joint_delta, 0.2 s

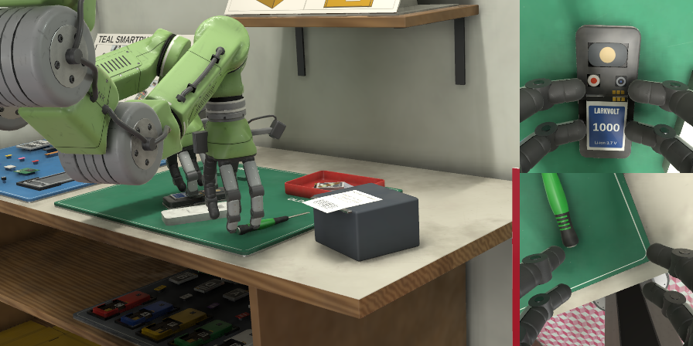R joints -20 -39 75 75 123 144 -102, 380 -88 872, 0 0 -100, -41 -91 0, 64, tips 18 -40 146, 18 40 146, -18 40 146, -18 -40 147. L joints -7 -23 77 48 143 116 -145, 505 141 847, 12 -5 -99, -39 -92 0, 30, tips 18 23 130, 18 -23 130, -18 -23 131, -18 23 131. Torso joints 710. Base. Camera -476 -1014 1245, 68 69 -24, 70 -71 -7

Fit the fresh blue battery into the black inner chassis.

R500500500500500500500501t500500500i500500500m500500500r500499500 L499508511475476532483501t500499500i500500500m500500500r500500500
